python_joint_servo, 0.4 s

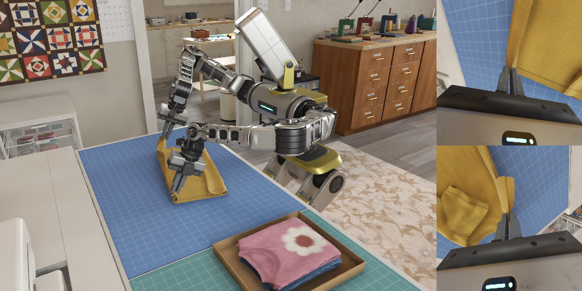R joints 131 39 -123 114 92 -78 -2, 458 -207 873, 35 -23 -91, 87 -30 40, 5. L joints 102 32 -102 96 79 -67 -37, 544 94 811, 41 -11 -90, -87 23 -43, 5. Torso joints 227. Base. Camera 865 993 1395, -43 -80 -42, -87 49 -3
right.servo_j([2.292, 0.688, -2.154, 1.996, 1.609, -1.359, -0.036])
right.gripper.move(0.005)
left.servo_j([1.777, 0.551, -1.784, 1.675, 1.382, -1.169, -0.641])
left.gripper.move(0.005)
torso.move(0.227)
base.move(0.000, 0.000, 0.000)

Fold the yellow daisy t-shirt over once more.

right.servo_j([2.304, 0.638, -2.172, 2.128, 1.533, -1.396, 0.278])
right.gripper.move(0.007)
left.servo_j([1.770, 0.607, -1.801, 1.794, 1.250, -1.120, -0.532])
left.gripper.move(0.007)
